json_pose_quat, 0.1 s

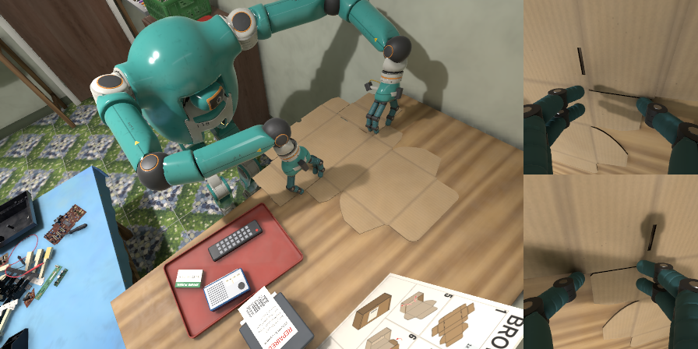R 562 83 846, 21 25 -95, -6 97 24, 59, tips 0 -39 145, 12 38 147, -12 38 147. L 564 415 847, 22 -25 -94, 6 97 -25, 59, tips 0 39 146, 12 -38 146, -12 -38 147. Base. Camera 883 -214 1523, -53 25 -81, 60 78 -16
{"right": {"position": [0.562, 0.083, 0.846], "rotation": [0.111, -0.018, 0.986, 0.122], "gripper": 0.059, "thumb": [0.000, -0.039, 0.145], "index": [0.012, 0.038, 0.147], "middle": [-0.012, 0.038, 0.147]}, "left": {"position": [0.564, 0.415, 0.847], "rotation": [0.112, 0.017, 0.985, -0.127], "gripper": 0.059, "thumb": [0.000, 0.039, 0.146], "index": [0.012, -0.038, 0.146], "middle": [-0.012, -0.038, 0.147]}, "base": [0.000, 0.000, 0.000]}

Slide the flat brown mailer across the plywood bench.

{"right": {"position": [0.558, 0.084, 0.850], "rotation": [0.105, -0.016, 0.986, 0.127], "gripper": 0.067, "thumb": [0.000, -0.045, 0.146]}, "left": {"position": [0.566, 0.418, 0.847], "rotation": [0.101, 0.016, 0.984, -0.146], "gripper": 0.062, "thumb": [0.000, 0.041, 0.146], "middle": [-0.012, -0.038, 0.146]}}
